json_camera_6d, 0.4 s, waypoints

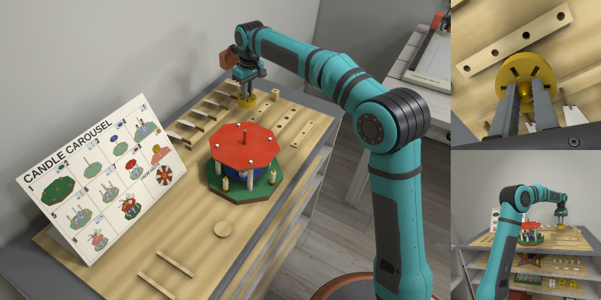R 79 -205 1253, 0 72 70, -75 46 -47, 16. Base. Camera 834, 0 -72 -70
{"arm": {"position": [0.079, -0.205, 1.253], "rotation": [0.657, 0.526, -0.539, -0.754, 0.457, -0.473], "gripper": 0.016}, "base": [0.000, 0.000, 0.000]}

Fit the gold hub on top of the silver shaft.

{"arm": {"position": [0.070, -0.174, 1.075], "rotation": [0.633, 0.541, -0.554, -0.774, 0.442, -0.453], "gripper": 0.000}, "base": [0.000, 0.000, 0.000]}
